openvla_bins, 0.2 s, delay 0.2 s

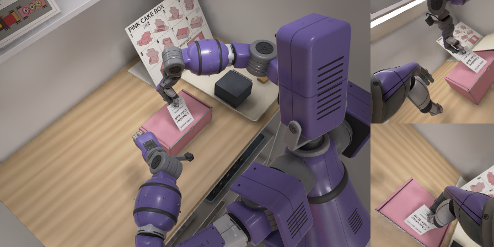R -39 -72 1318, 42 69 59, -71 -15 69, 0, tips 15 39 124, 21 51 125, 5 50 124, -13 47 121. L -117 87 1174, -15 32 93, 47 85 -22, 62, tips 15 -8 125, 21 -85 126, 4 -85 125, -13 -86 122. Base. Camera 1178, -2 -60 -80

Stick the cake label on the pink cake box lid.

124 132 138 136 116 138 1 128 128 128 128 128 128 128 128 128 128 128 128 128 128 128 128 128 128 167 128 128 128 128 128 128 128 128 128 128 128 128 128 128 128
